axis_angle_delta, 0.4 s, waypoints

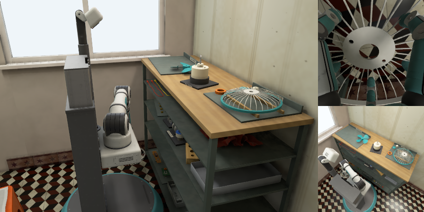R 189 522 174, 0 0 -100, -42 91 0, 137, tips 0 -80 146, 72 -20 147, 43 59 147, -45 61 146, -72 -20 148. Base. Camera -49 -1188 1359, 25 88 -40, 96 -27 0

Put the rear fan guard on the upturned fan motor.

position: 0.0 0.0 4.8; rotation: -0.96 -0.29 -0.03 0.1; gripper: 13.5; thumb: 0.0 0.4 0.1; index: -0.1 -0.3 0.0; middle: 0.1 0.3 0.0; ring: 0.0 0.0 0.0; little: 0.0 -0.3 0.0
base: 0.0 0.0 0.0
